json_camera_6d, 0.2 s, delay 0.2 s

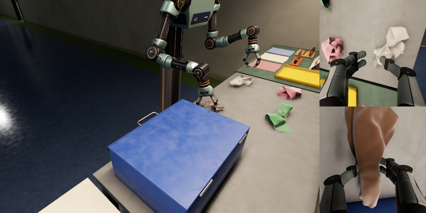R 287 12 1093, 28 86 42, 89 -8 -44, 38, tips 0 -35 145, 12 20 147, -12 20 147. L 674 -302 1371, 10 95 28, -74 -12 66, 30, tips 0 24 145, 12 -23 146, -12 -23 146. Base. Camera 1458, 0 -84 -54
{"right": {"position": [0.287, 0.012, 1.093], "rotation": [0.347, -0.499, 0.794, 0.894, -0.079, -0.441], "gripper": 0.038, "thumb": [0.000, -0.035, 0.145], "index": [0.012, 0.020, 0.147], "middle": [-0.012, 0.020, 0.147]}, "left": {"position": [0.674, -0.302, 1.371], "rotation": [-0.663, 0.277, -0.696, -0.742, -0.117, 0.660], "gripper": 0.030, "thumb": [0.000, 0.024, 0.145], "index": [0.012, -0.023, 0.146], "middle": [-0.012, -0.023, 0.146]}, "base": [0.000, 0.000, 0.000]}

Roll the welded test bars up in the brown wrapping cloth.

{"right": {"position": [0.289, 0.009, 1.093], "rotation": [0.347, -0.499, 0.794, 0.894, -0.078, -0.440], "gripper": 0.023, "thumb": [0.000, -0.002, 0.133], "index": [0.012, -0.007, 0.135], "middle": [-0.012, -0.007, 0.135]}, "left": {"position": [0.674, -0.303, 1.371], "rotation": [-0.663, 0.276, -0.696, -0.742, -0.116, 0.660], "gripper": 0.030, "thumb": [0.000, 0.024, 0.145], "index": [0.012, -0.023, 0.146], "middle": [-0.012, -0.023, 0.146]}, "base": [0.000, -0.001, 0.000]}
